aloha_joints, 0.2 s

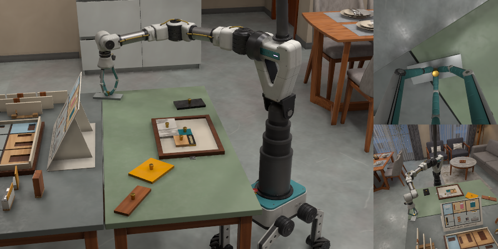R joints 97 76 -95 63 92 -85 -103, 500 -754 18, 0 0 -100, 1 100 0, 14, tips 0 -14 199, 11 6 200, -11 7 200. Torso joints 265. Base. Camera 1817 1578 1121, -56 -71 -44, -78 62 -1
[1.686, 1.333, -1.662, 1.095, 1.608, -1.487, -1.799, 0.08, 0.000, -0.014, 0.199, 0.011, 0.006, 0.200, -0.011, 0.007, 0.200, 0.265, 0.000, 0.000, 0.000]

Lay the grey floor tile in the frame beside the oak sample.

[1.688, 1.334, -1.661, 1.096, 1.607, -1.489, -1.798, 0.00, 0.000, -0.005, 0.197, 0.000, 0.000, 0.195, 0.000, 0.000, 0.195, 0.265, 0.000, 0.000, 0.000]
